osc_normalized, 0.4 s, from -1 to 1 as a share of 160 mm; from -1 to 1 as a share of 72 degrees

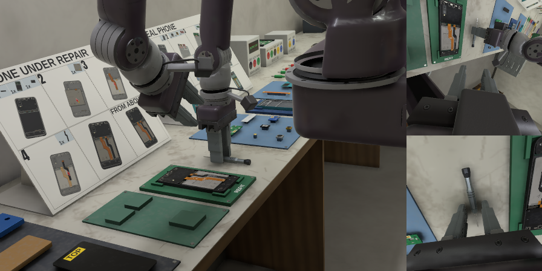R 424 -156 13, 0 0 -100, -2 100 0, 30. L 370 32 180, -1 -74 -67, 0 -67 74, 32. Base. Camera -75 730 428, 49 -80 -34, -87 -49 -9

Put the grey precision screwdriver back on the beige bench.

[-0.052, 0.001, 0.329, 0.000, 0.000, 0.000, 0.36, 0.000, 0.000, 0.000, 0.000, 0.000, 0.000, 0.32, 0.000, 0.000, 0.000]
